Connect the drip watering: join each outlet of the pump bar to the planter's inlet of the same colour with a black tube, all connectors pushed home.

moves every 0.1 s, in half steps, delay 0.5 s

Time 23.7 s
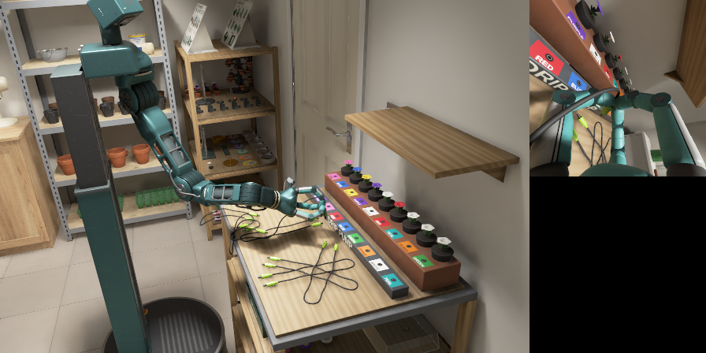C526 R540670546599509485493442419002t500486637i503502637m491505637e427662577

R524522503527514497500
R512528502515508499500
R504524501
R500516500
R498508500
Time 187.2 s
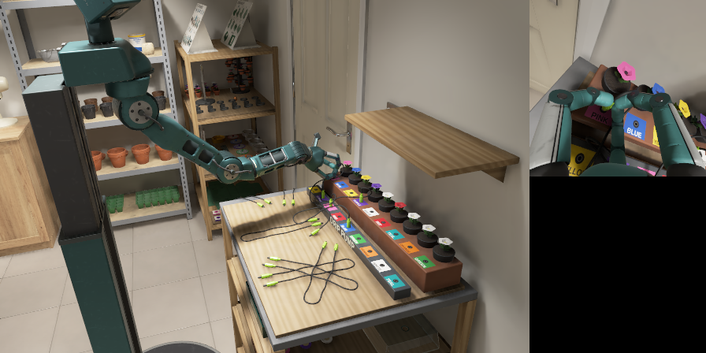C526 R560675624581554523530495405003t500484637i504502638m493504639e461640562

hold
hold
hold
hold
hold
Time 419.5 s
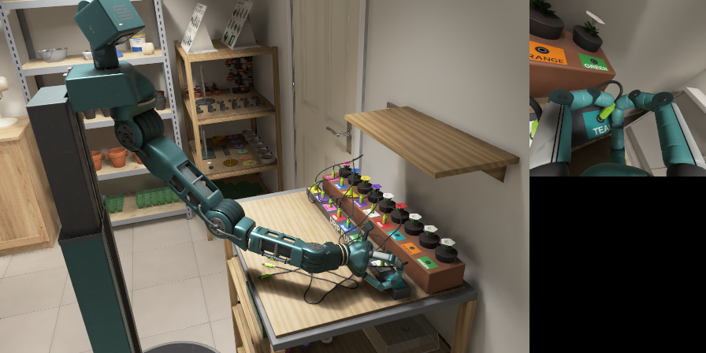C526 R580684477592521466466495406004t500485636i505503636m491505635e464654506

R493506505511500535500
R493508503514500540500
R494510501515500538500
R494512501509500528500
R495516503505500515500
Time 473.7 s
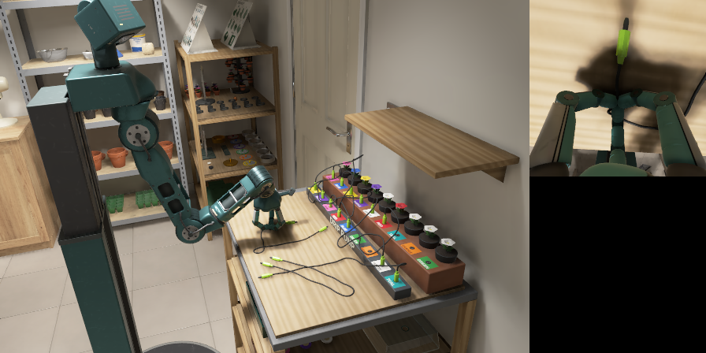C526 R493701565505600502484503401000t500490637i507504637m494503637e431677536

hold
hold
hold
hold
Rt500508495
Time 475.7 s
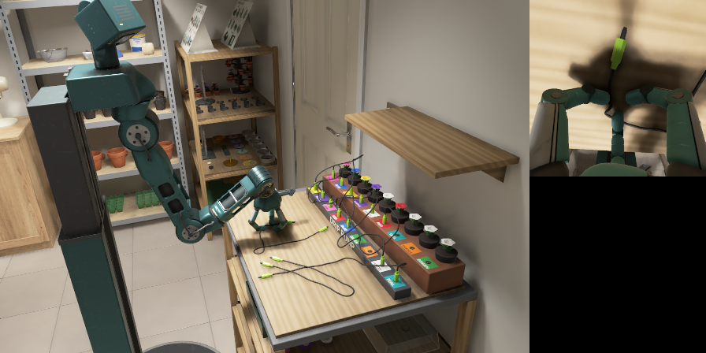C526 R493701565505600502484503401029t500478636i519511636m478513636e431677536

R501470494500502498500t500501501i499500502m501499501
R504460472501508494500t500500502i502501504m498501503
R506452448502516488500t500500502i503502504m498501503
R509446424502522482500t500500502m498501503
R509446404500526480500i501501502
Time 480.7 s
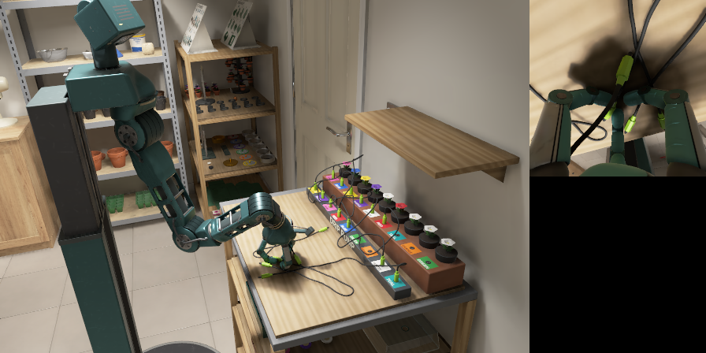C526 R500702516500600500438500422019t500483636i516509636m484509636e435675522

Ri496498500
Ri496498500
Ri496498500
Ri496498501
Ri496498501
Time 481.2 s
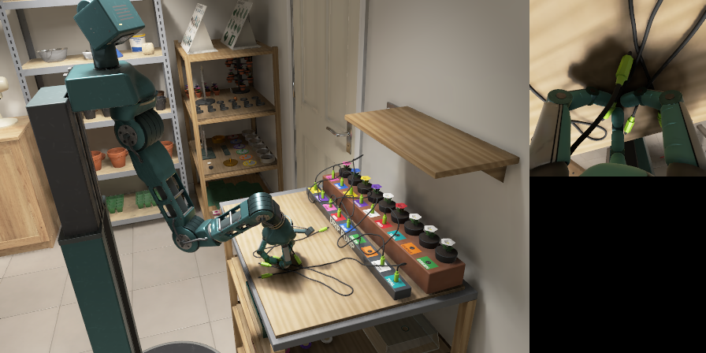C526 R500702516500600500438500422014t500483636i511507636m486508636e435675522

Ri496498501
Ri496498500
Ri496497500
Ri496497500
Rt500501500i499500500
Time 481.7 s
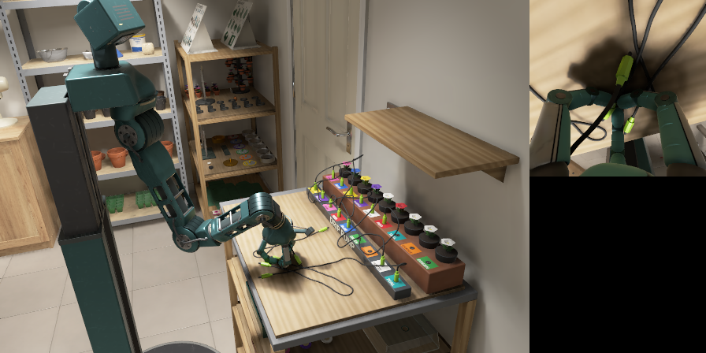C526 R500702516500600500438500422011t500483636i507504636m485508636e435675522

Rt500503499i497498497m504498498
Rt500506497i494497495m507496496
Rt500507496i492495493m508495494
Rm507496496
hold
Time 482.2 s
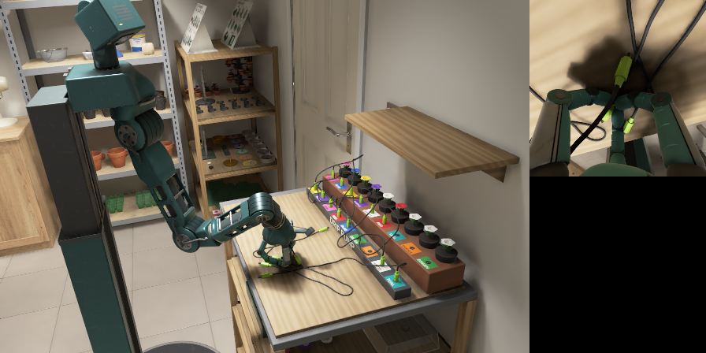C526 R500702515500600500438500422009t500483636i504502636m485508636e435675522

hold
R500500502t500506498
R500496502
R500486500
R500474500t500504498i494497496m502499499
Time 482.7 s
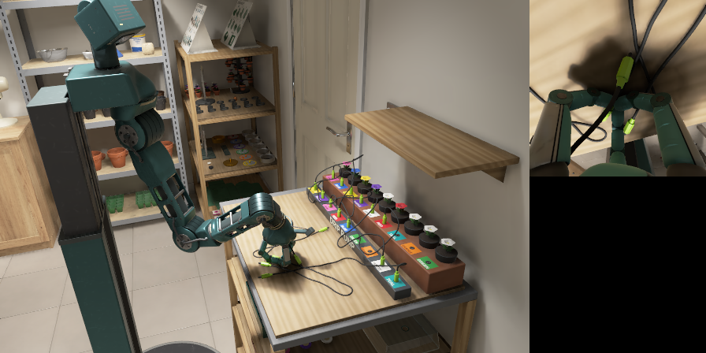C526 R500702516500600500438500422003t500485635i503502635m490506633e434676522

R500466500500500498500
R500464500
R500470500498500498500t500505498
R500478500
hold
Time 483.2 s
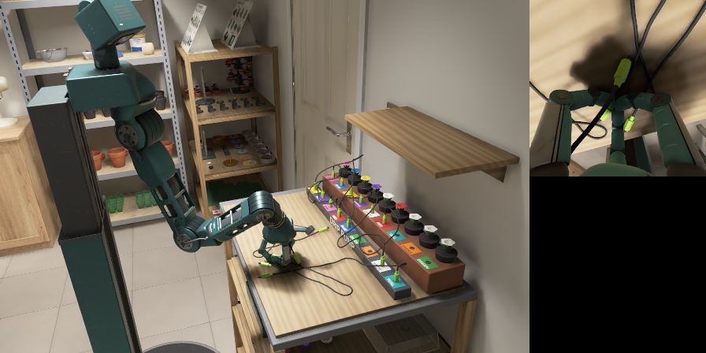C526 R500700516500600500438500422003t500485635i503502635m490506634e435675522

Rm503498498
R500500500
hold
hold
R500506500
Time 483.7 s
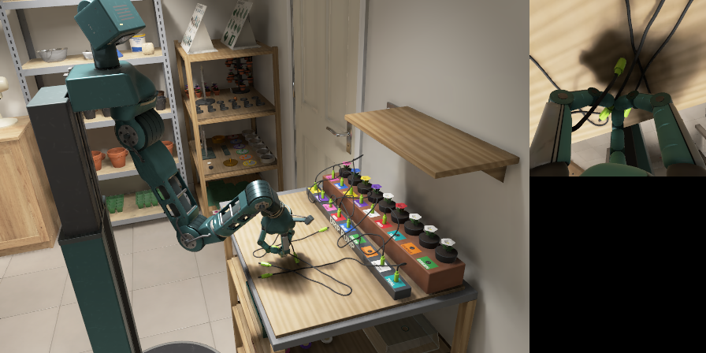C526 R500693516502600499438500422003t500485636i503502636m490506634e438674521

R500514500
R500526500
R500532500
R500532500
R498528500
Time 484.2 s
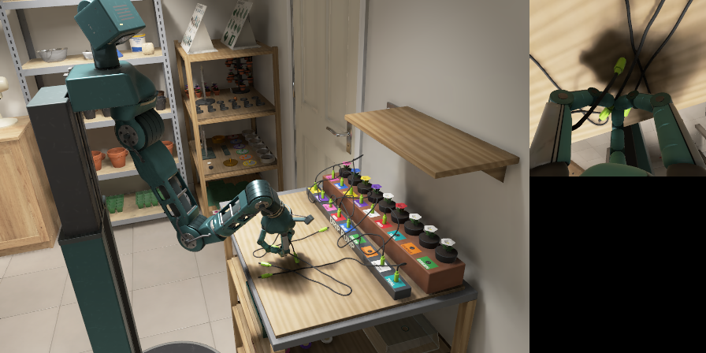C526 R500693516502600499438500422003t500485636i503502636m490506634e438674520

R500520500
R500510500
R500504500
hold
hold
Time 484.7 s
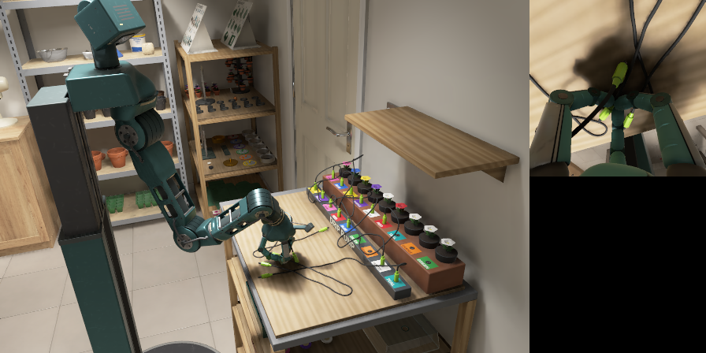C526 R500700516502600499438500422003t500485636i503502636m490506634e435675522

Rt500504498i496497496m502499499
Rt500500499i504502499m498501500
Rt500495500i512507500m493504502
Rt500494501i515509501m492505502
Rt500494501i515509501m492504502
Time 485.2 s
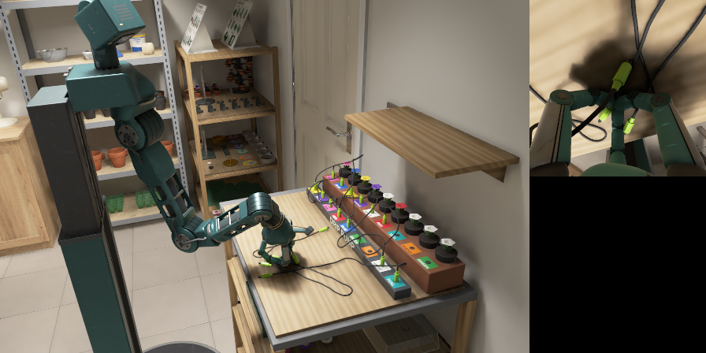C526 R500702516502600499438501422003t500485636i503502636m490506634e434676522

Rt500495501i508505501
Rt500496501
Ri500500501m497502501
hold
Rm498501502
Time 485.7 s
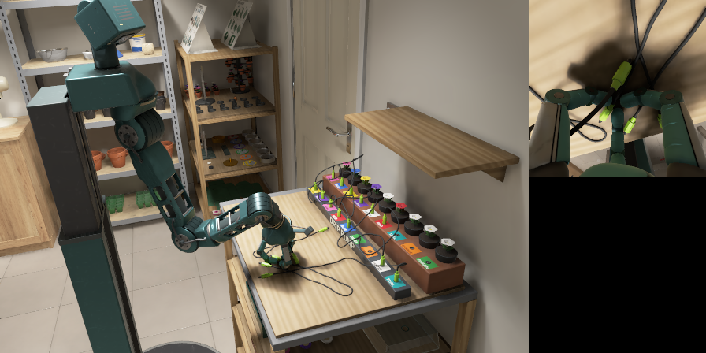C526 R500702516502600499438500422019t500481636i514508636m484509635e434676522

hold
R500500502t500500501
R500494502
R500484502t500501500
R501472504500502500500m501500500
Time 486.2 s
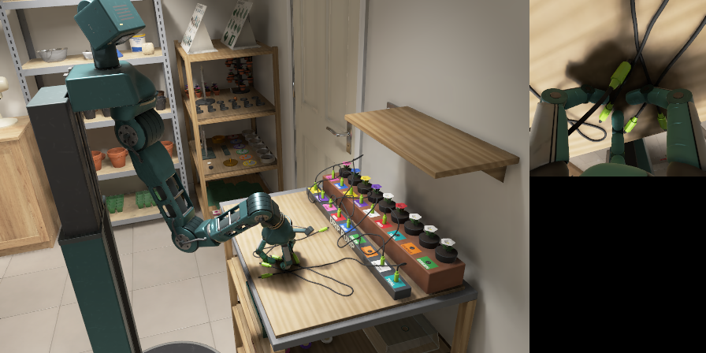C526 R500702516502600499438500422028t500477636i519511637m481511636e434676522

R502464513t500501499
R502458523500504500500m501499499
R501452535500508500500
R503454547500508500500t500501500
R500462559
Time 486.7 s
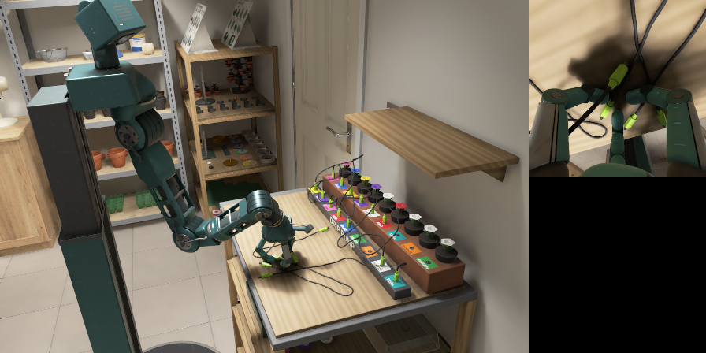C526 R500700516502600499438500422028t500477637i519511637m480511637e434676522

R497474573500496500500
R497486587500486500500
R493496595500480500500
R491502594502478500500
R488508587502480500500
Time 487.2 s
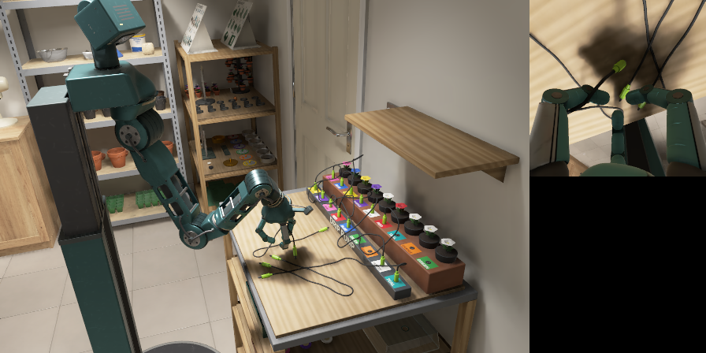C526 R501689523502600499434500425027t500478636i519511637m481511637e439674523

R486514579502482500500
R487522565502486500500
R488530551500490500500
R487532536500492500500
R485530522
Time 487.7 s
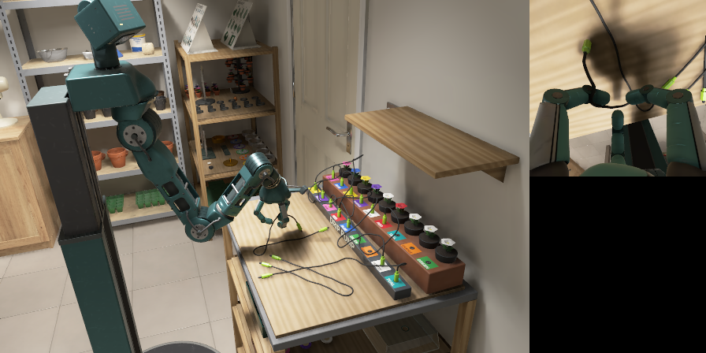C526 R499686549502600499446500416026t500479636i519511637m481511637e441674532

R486526509
R491516504
R494508501
R498504500
hold
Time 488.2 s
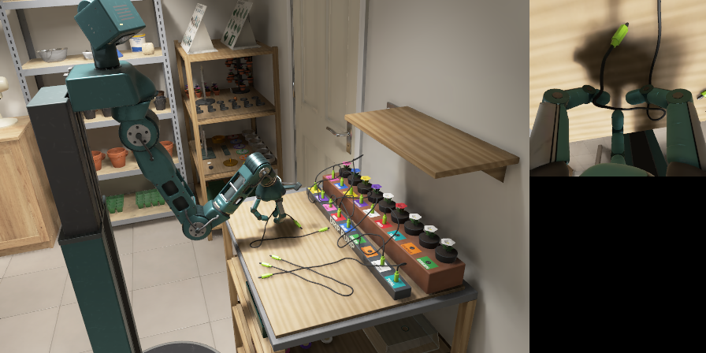C526 R495693564501600499455500411026t500479636i519511637m481511637e436675538

hold
hold
Rt500494500i505503499m495503500
Rt500489501i510505500m490505501
Rt500486506i514508508m486508508
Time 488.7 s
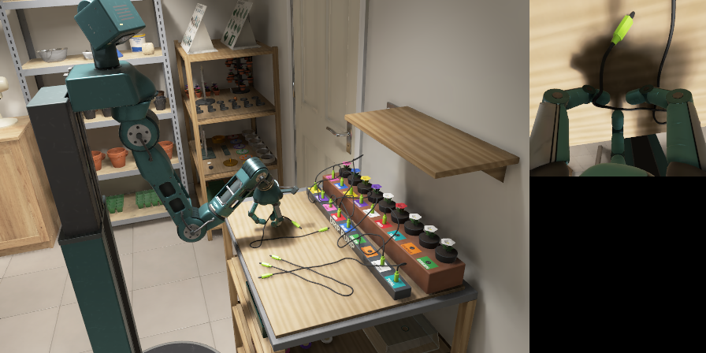C526 R493696565502600499455500411026t500479636i519511637m481511637e432677537

Rt500483514i516509515m485509515
Rt500482514i516509514m484509514
Rt500483509i514508508m486508508
hold
hold
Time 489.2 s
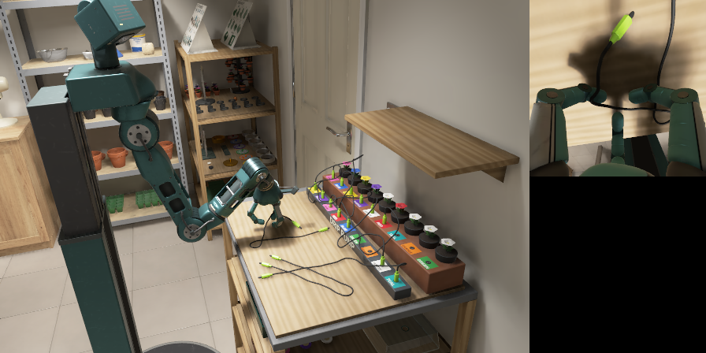C526 R493696565502600499455500411040t500471637i524514637m475514637e432677537

hold
hold
hold
hold
hold
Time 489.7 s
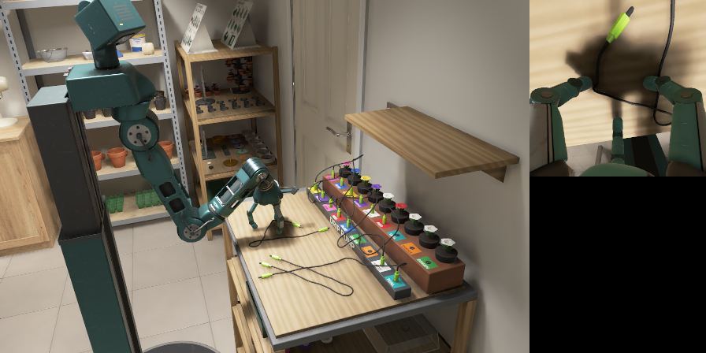C526 R493696565502600499455500411088t500448653i545526652m455526652e432677537

hold
hold
R500492500500498498500
R500482500
R502466502501500496500
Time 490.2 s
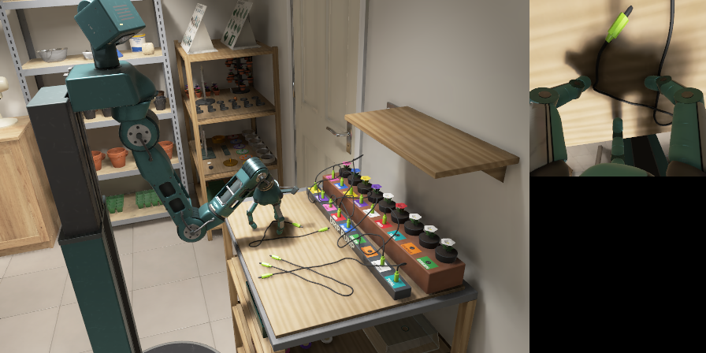C526 R493696565502600499455500411089t500447652i546527652m454526652e432677537

R502456502
R500452500501500496500
R498454498501500496500
R498464498501500496500
R498476500
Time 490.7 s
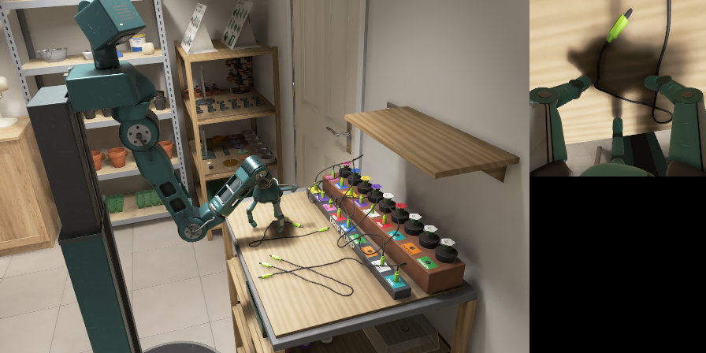C526 R493693565503600500456501410089t500447652i546527652m454526652e433676537

R498488500
hold
hold
R504498482502506498500t500503500i498499500m502499500
R506498458503510496500t500509500i493496500m507496500
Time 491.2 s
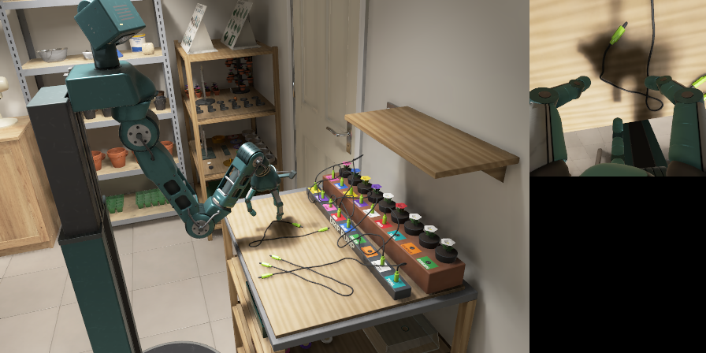C526 R493682564507600501456504410089t500447652i546527652m454526652e438674539

R508498428503518496500t500512495i490494495m510494495
R512498402501524494500t500512492i490494493m510494493
R510502388499526496500t500511488i490494488m510494488
R507510383498526498500t500512488i489494488m511494488
R505522387499522504500t500510492i490494491m510494491
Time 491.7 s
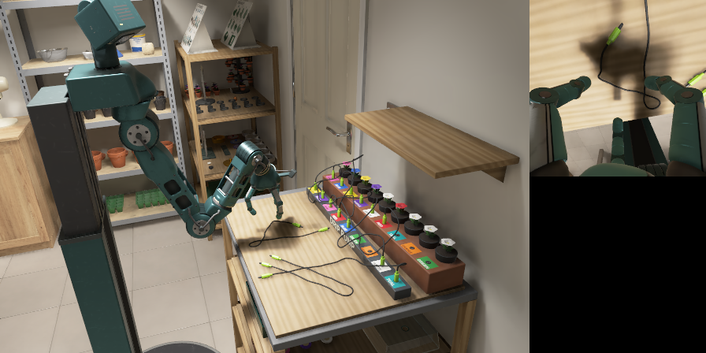C526 R494681562508600501453505412088t500448652i545526652m455526652e439674538

R502530398498518508500i491495496m509495496
R501530425498512508500t500503499i492495499
R501522453499506506500t500502500i495497500m505497500
R500512480t500503500i496498500m504498500
R499504494498502502500t500505500
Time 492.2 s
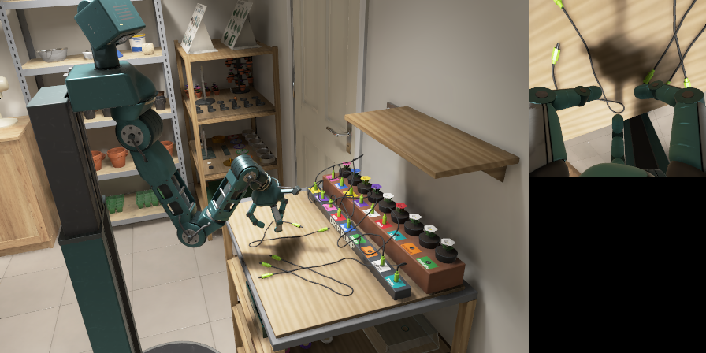C526 R496682534511599500435507424048t500468638i528516639m472516639e436676528

Rt500504499i497498498m503498498
Rt500509496i489494493m510494493
Rt500499500i499500500m501499500
R504508499500496500500t500504498i495497497m506497497
R509518498500494502500t500498502i506503503m495503503
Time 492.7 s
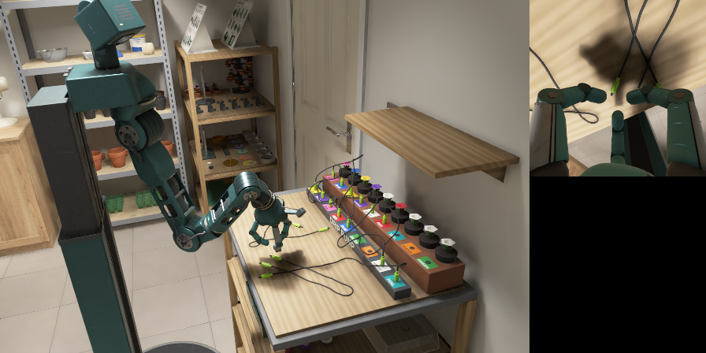C526 R496688519505600500429503429030t500474637i519511637m481511637e435676523

R511532496501492504500
R513542495501490506500m495503503
R514544493501490504500
R509538494502492502500
R505530497500496502500
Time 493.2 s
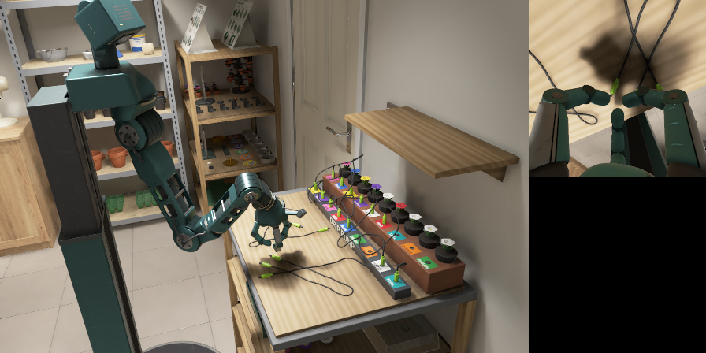C526 R497689519505600499430503428017t500480635i513508634m487508634e435676523

R500522500
R500514502
R500508500
R500504500
hold
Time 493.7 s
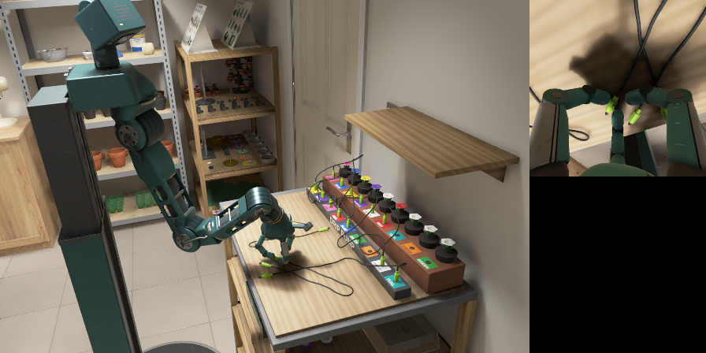C526 R500700518500600500436500423026t500479636i518510636m482511637e434676522

hold
Rt500505500i496498500m504498500
hold
Rt500505500
Rt500504500i496498500m504498500
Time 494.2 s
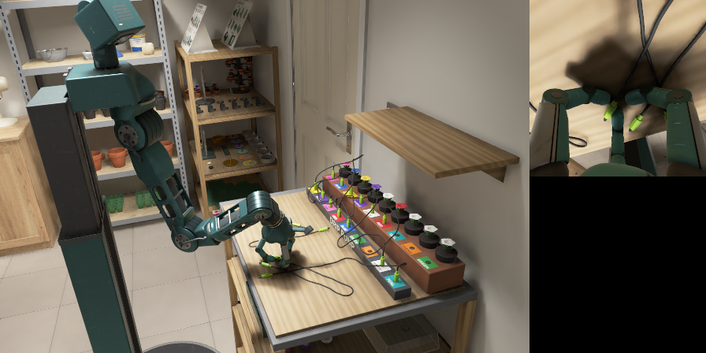C526 R500702518500600500436500423026t500479636i518511636m482511636e433676523

Ri496498500m504498500
Rt500498500
Ri496498500m504498500
Ri496498500m499500500
Ri496498500
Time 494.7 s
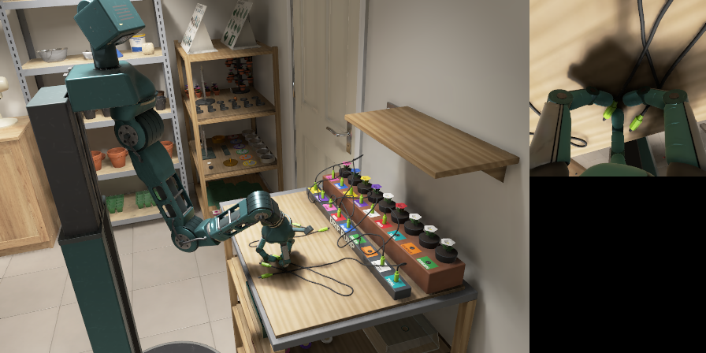C526 R500702518500600500436500423019t500483636i515509636m484509636e433676523

Ri496498500m499501500
Ri496498501
Ri496498501
Ri499500500
Rt500504499i497498497m504498498
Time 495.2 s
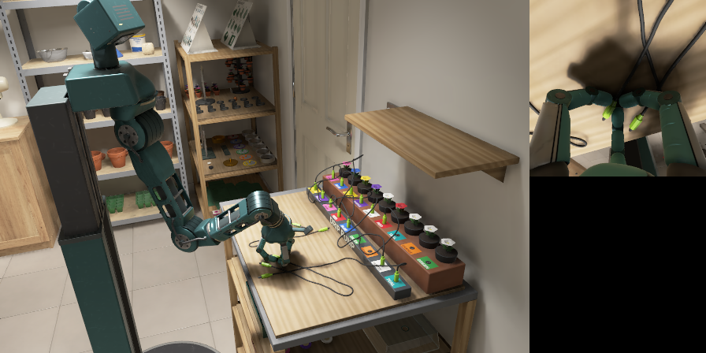C526 R499702518500600500436500423014t500482636i510506636m486508636e433676523

Rt500506497i494497495m507496496
Rt500507497i493496494m509495495
Rt500506497i493496495
Rt500504499i496498497m503498499
Rt500505498i495497497m503498499
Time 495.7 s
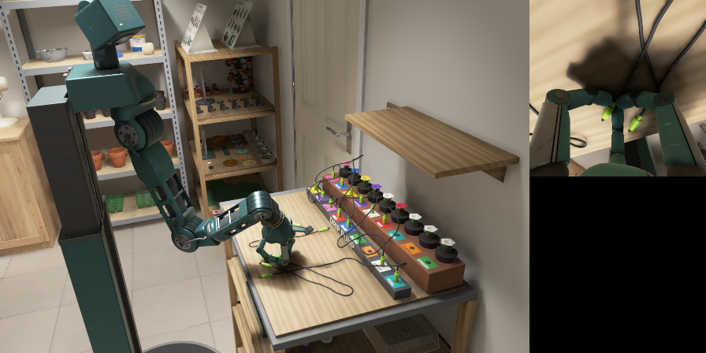C526 R500702517501600500436500423011t500482636i506503636m485509636e433676523

Rt500506498i494497496m504498498
Rt500507497i493496495m505497497
R500500500
R498496500
R498488500m505497497
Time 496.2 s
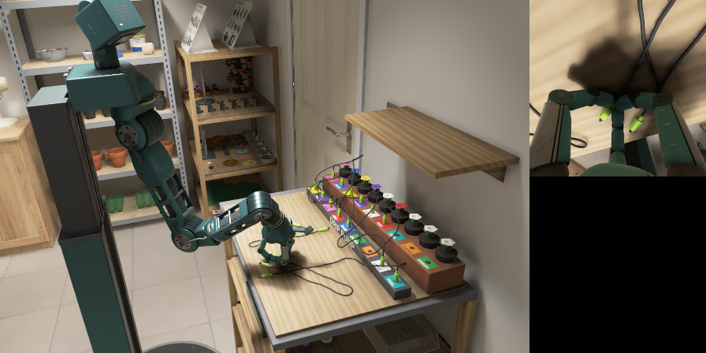C526 R500702518500600500436500423005t500485635i504502635m490506634e433676523

R500474500t500505498i495497497m503498499
R508460500499500496500
R523448498498500487500m503498498
R543440499495502474500t500506497i494497496
R566436497490502457500
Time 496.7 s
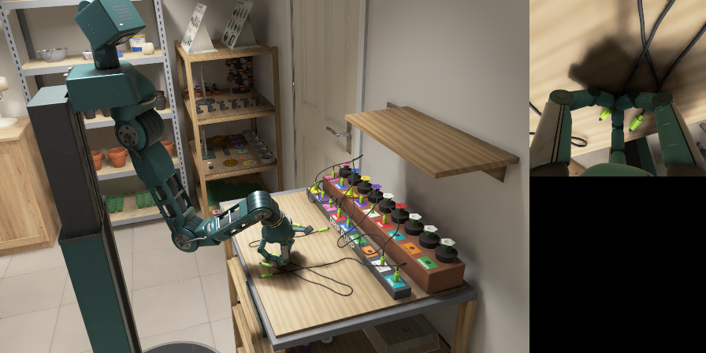C526 R499702518500600500436500423004t500485636i504502635m490506634e433676523

R584438497486500446500
R595440495483500442500
R602444492477500440500t500507496i493496494m505497496
R604450490473498440500i492495493m506497496
R602458490469498443500t500508496
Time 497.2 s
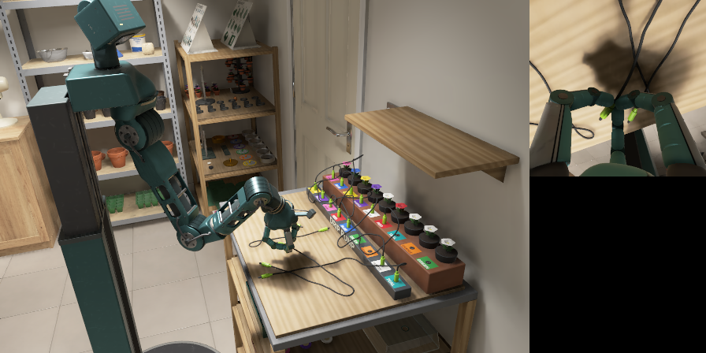C526 R507689517515599497436507424004t500485636i504502636m490506635e438674522

R600466490462500445500
R598478489457504449500
R596492491452506454500
R587508493450506463500
R575526495450506474500
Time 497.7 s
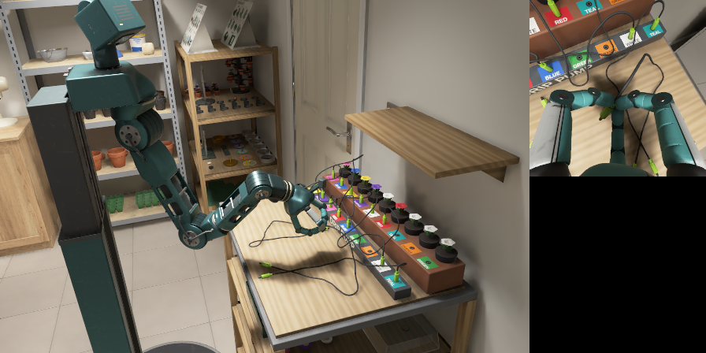C526 R535673515563575480446524420004t500485636i504502636m491505634e438674524

R554538497459506481500
R531544500471504490500
R512538500485502495500
R504526501t500507496i493496494m505497497
R500516500t500506497i494496496m503498498
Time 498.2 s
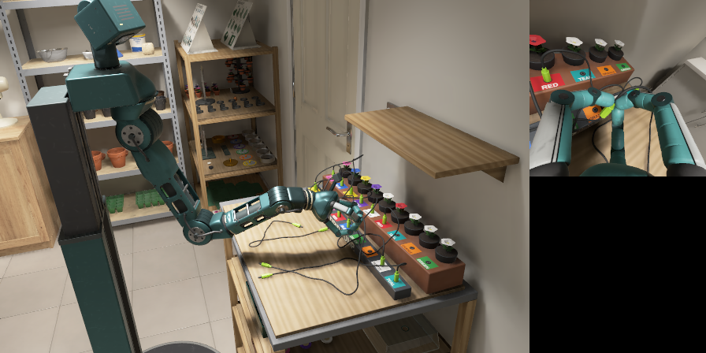C526 R561668512584531455450510414003t500485637i504502636m491505634e441674528

hold
hold
R500502500i494496495m504498498
hold
hold
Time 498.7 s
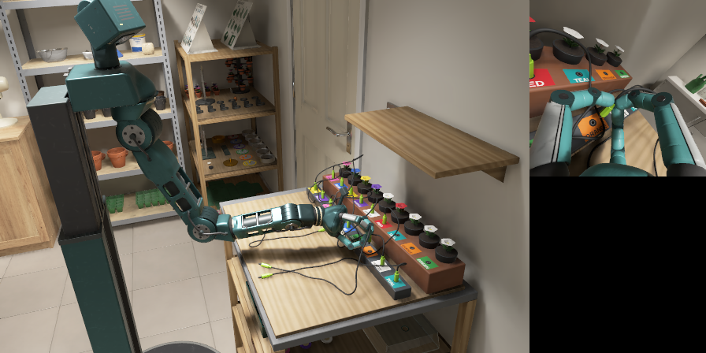C526 R567677511584515448448498415003t500485637i504502636m491505634e444672530

hold
hold
hold
hold
hold
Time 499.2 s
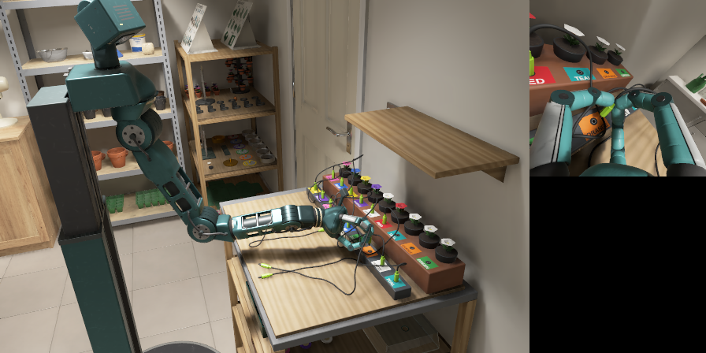C526 R567677511584515448448498415003t500485637i504502637m491505635e443673530

hold
hold
R502508502499500504500
R504516503497500505500
R505522503497500505500
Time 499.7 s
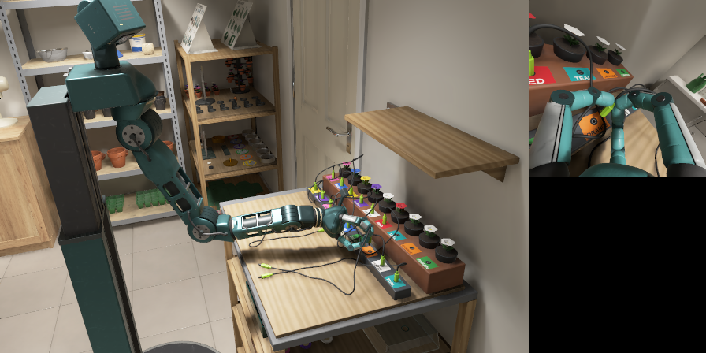C526 R567677511584515448448498415003t500485637i504502637m491505635e443673530

R508524502497500505500
R506520499
R503516495
R501512494
R500510498
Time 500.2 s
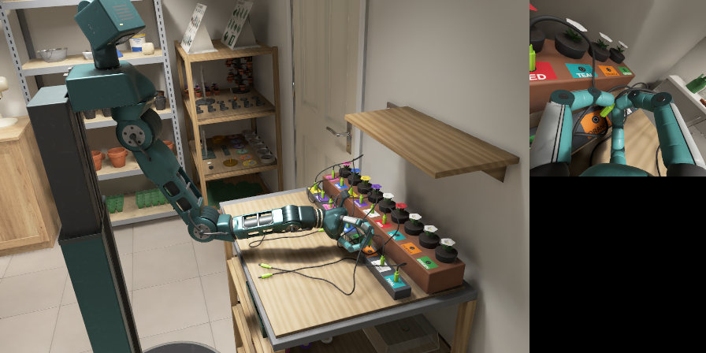C526 R568680512584517448448495415003t500485637i504502637m491505635e444672530

Rt500507496i492496494m505497497
Rt500508495i492495493m505497496
Ri491495492m506496495
hold
Rt500509495
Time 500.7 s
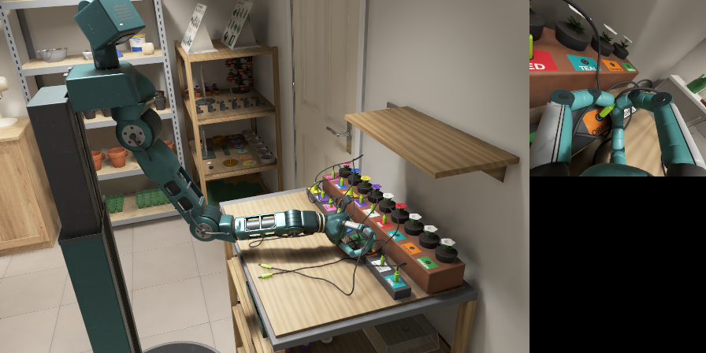C526 R569684511583517448448493415003t500485637i504502637m491505635e446671530

hold
hold
hold
R499506504504498509500
R499506506511498518500
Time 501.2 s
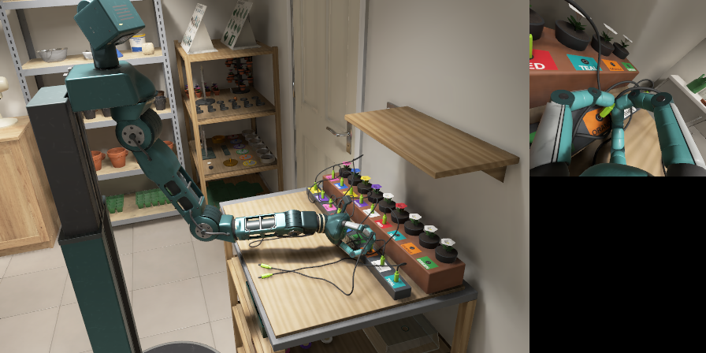C526 R569684511583517448448494415003t500485637i504502637m491505635e446671530

R499506504514498529500
R498506502519500537500
R496508501520500541500
R496508501519500538500
R496512501515500527500
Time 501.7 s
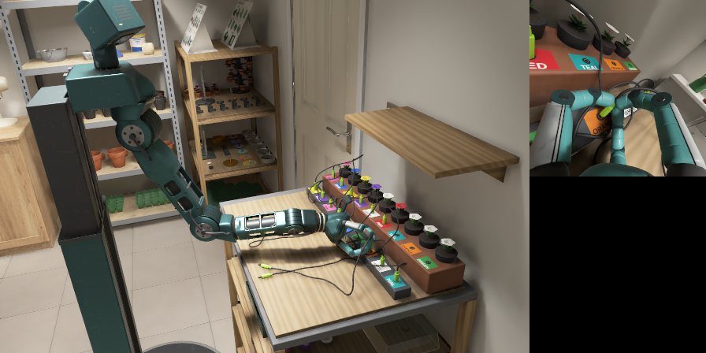C526 R569684511583522449449493414003t500486637i504502636m491505635e446671530

R496514501509500514500
R496514501
hold
R496514501499500504500
hold
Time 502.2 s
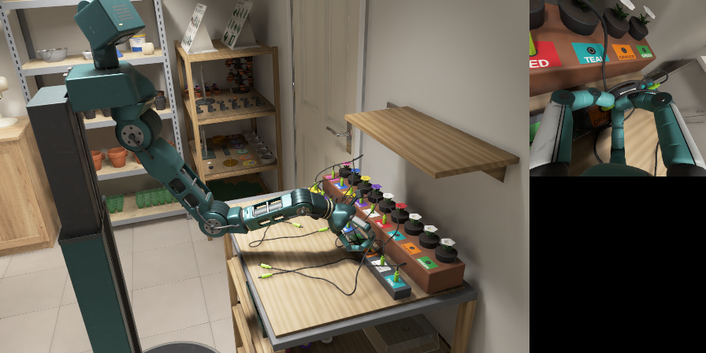C526 R568685512572554455452492413002t500486637i504502635m492505634e453667528

hold
hold
hold
R496520501t500510493i489494492m508495494
R495528503t500516488i483490484m515491487
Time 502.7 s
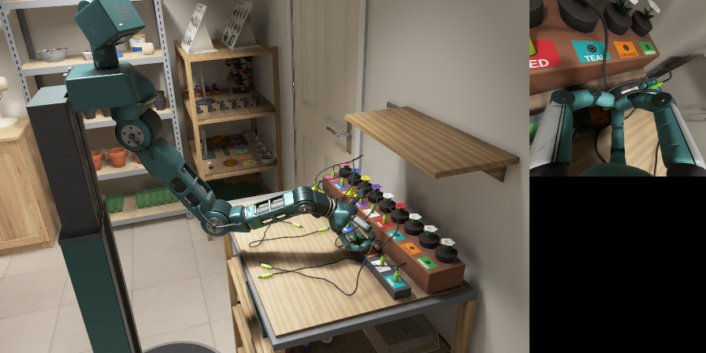C526 R568685512570556457452493413002t500486637i503502635m492505634e455666527

R493536503t500520484i478487477m520489481
R491546502
R493550505
R493552505
hold
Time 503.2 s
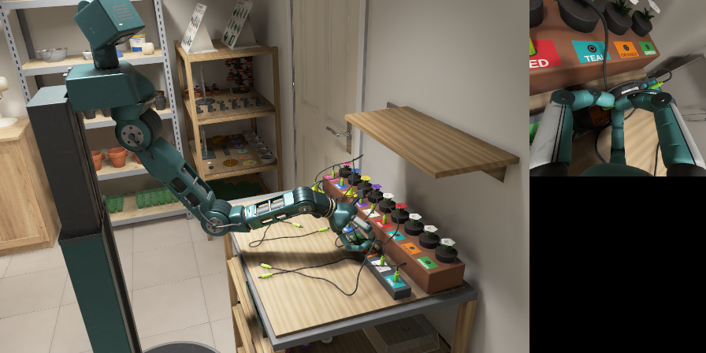C526 R568685512571556456452493413002t500486637i503502635m492505634e455666527

R491550504
R491550504502500511500
hold
hold
R493540505
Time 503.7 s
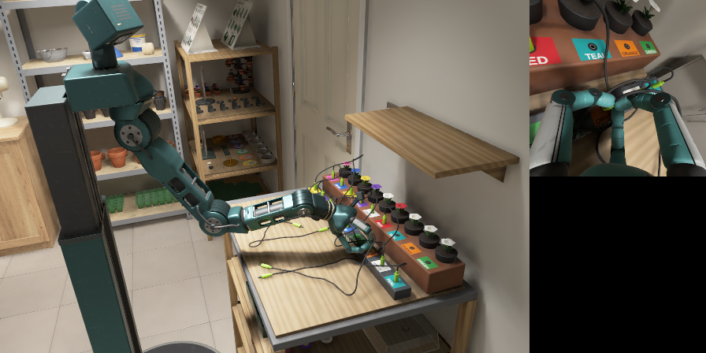C526 R568686512572554456451493413001t500487637i503502635m492505634e454666527

R493530503
R495516503
R498502502
R498492502
R500486500
